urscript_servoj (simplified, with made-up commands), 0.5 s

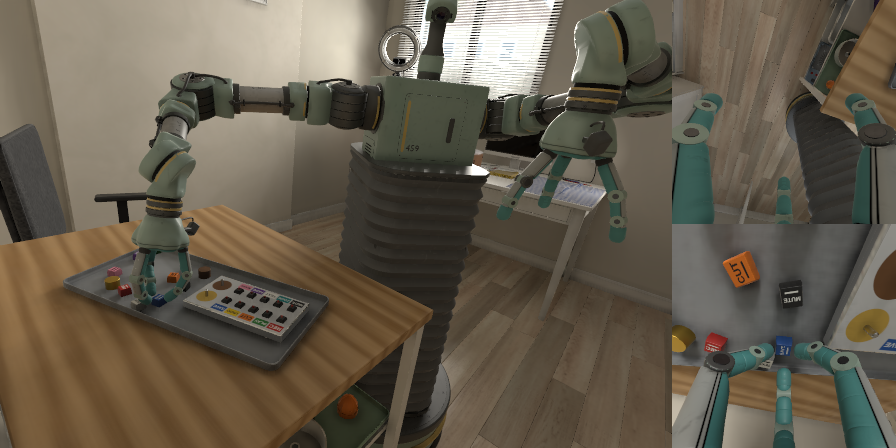R joints 77 91 -100 98 -120 65 138, 377 -603 32, 22 -10 -97, 79 60 12, 28, tips 0 -22 147, 19 11 147, -19 11 147. L joints 105 13 -90 78 -116 118 -64, 535 28 275, 0 0 -100, 0 -100 0, 142, tips 0 82 147, 71 -41 147, -71 -41 147. Torso joints 339. Base. Camera 986 -390 419, -92 17 -35, 15 98 10
right: servoj([1.3387, 1.5832, -1.7381, 1.7071, -2.0904, 1.1350, 2.4093])
right: rq_move(205)
right: set_thumb([0.000, -0.022, 0.147])
right: set_index([0.019, 0.011, 0.147])
right: set_middle([-0.019, 0.011, 0.147])
left: servoj([1.8318, 0.2282, -1.5739, 1.3612, -2.0304, 2.0629, -1.1185])
left: rq_move(0)
left: set_thumb([0.000, 0.082, 0.147])
left: set_index([0.071, -0.041, 0.147])
left: set_middle([-0.071, -0.041, 0.147])
set_torso([0.339])
set_base([0.000, 0.000, 0.0000])

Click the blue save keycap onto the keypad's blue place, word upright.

right: servoj([1.3293, 1.5781, -1.7444, 1.6997, -2.0853, 1.1138, 2.4134])
right: rq_move(220)
right: set_thumb([0.000, -0.018, 0.147])
right: set_index([0.015, 0.009, 0.147])
right: set_middle([-0.015, 0.009, 0.147])
set_base([0.000, 0.000, 0.0003])
